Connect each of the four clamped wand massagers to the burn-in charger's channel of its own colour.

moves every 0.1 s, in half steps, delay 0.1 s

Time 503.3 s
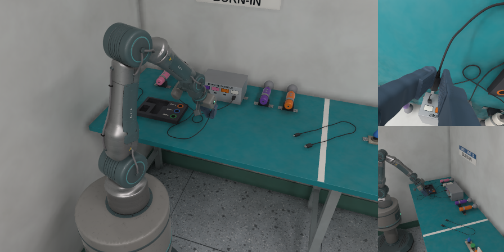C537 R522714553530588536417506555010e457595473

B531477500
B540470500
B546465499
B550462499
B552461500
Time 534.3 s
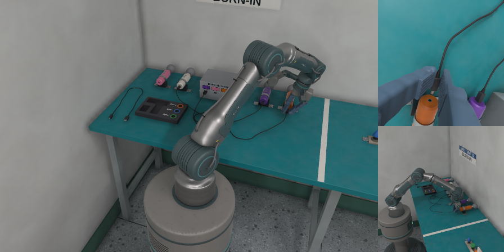C537 R610727575472596508410471533010e561627513

hold
hold
R498496498
hold
hold
R498496500
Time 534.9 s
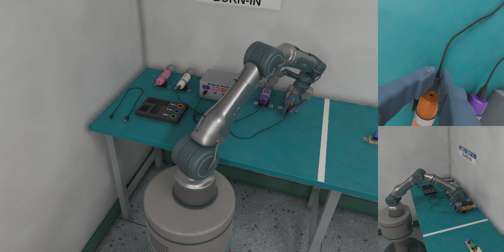C537 R611727576472595509410470532010e561628514

R500496502
R500498504
R501498506
R501498510
R503498512
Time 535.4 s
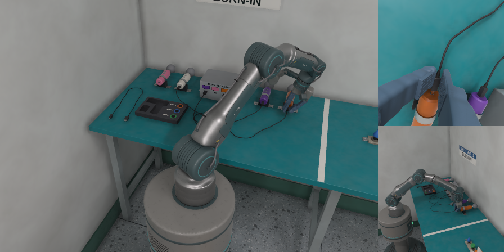C537 R611727577472595509410470532010e561628514

R504498514
R504496518
R506496519
R506496521
hold
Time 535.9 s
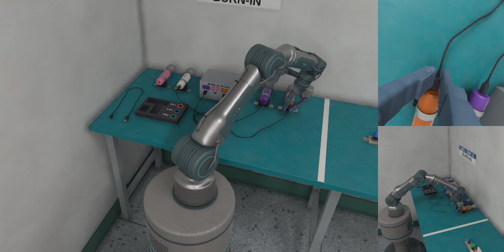C537 R612727579471595508410470533010e563631516

hold
R503498512
R501498506
R500498502
R498496498
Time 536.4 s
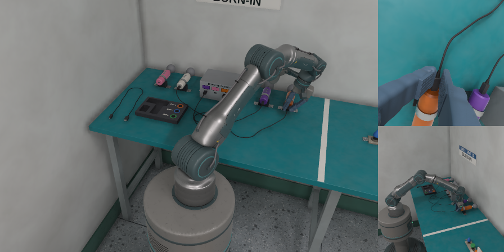C537 R612727579471595508410470532010e562631516

hold
hold
R498496498500500500511
hold
hold
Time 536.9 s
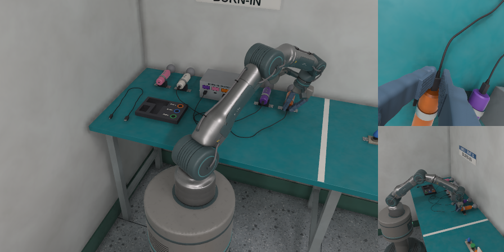C537 R612727579471595509410470532021e562630516

hold
hold
R498494500
R496492502
R496492502
hold
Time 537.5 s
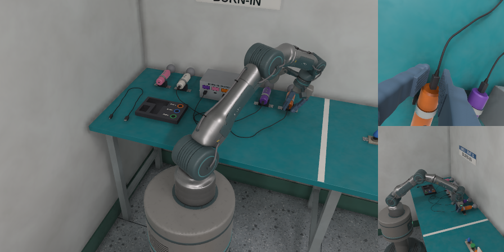C537 R612726579472595509410470532022e562630516

hold
hold
R497472490502500498500
R492448483503498494500
R476436481510488481500
R456446483517480468511
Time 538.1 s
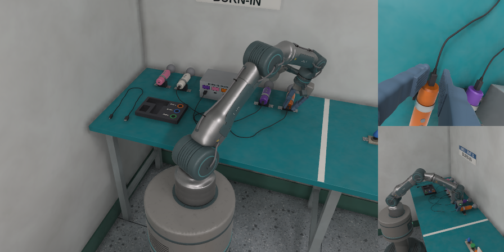C537 R611719577475596510409473531022e556622511

R438454489522474459500
R433464491521470455500
R431472495519468458500
R427474498518468460500
R423478498516466462500
